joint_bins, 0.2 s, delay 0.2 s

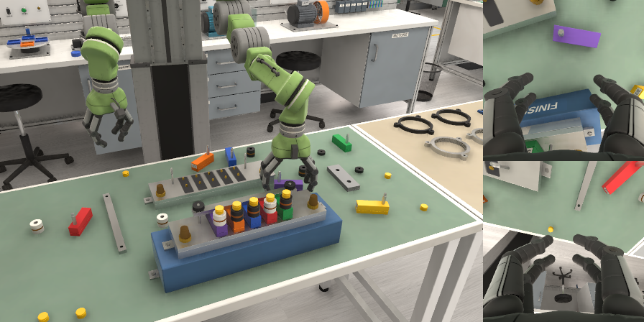R joints -7 -31 97 38 61 -156 134, 418 -178 168, -19 -11 -97, 47 -88 1, 30, tips 18 -23 146, 18 23 147, -18 23 146, -18 -23 146. L joints 8 13 51 28 37 -112 -66, 589 265 73, 0 0 -100, 8 100 0, 94, tips 18 54 146, 18 -55 147, -18 -55 147, -18 54 147. Torso joints 770. Base. Camera 1433 -18 680, -84 16 -52, 19 98 0

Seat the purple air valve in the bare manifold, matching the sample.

128 128 128 128 128 128 128 62 128 128 128 128 128 128 128 128 128 128 128 128 133 104 147 141 133 117 119 189 128 128 128 128 128 128 128 128 128 128 128 128 128 128 128 128
